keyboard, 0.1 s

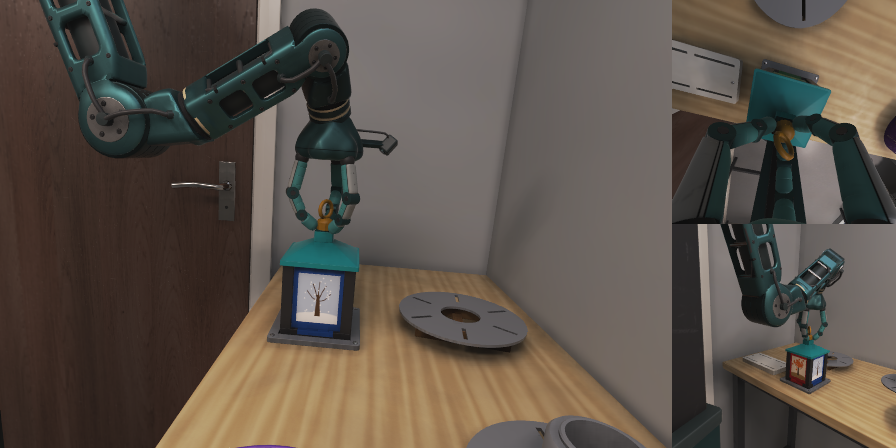R -9 105 561, 0 100 0, -31 0 -95, 23, tips 0 -20 151, 18 10 152, -16 9 151. Base. Camera 275, 1 19 98, 100 -7 0

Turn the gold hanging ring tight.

> e10 x16 index -1 -1 -1 middle 1 -1 -1
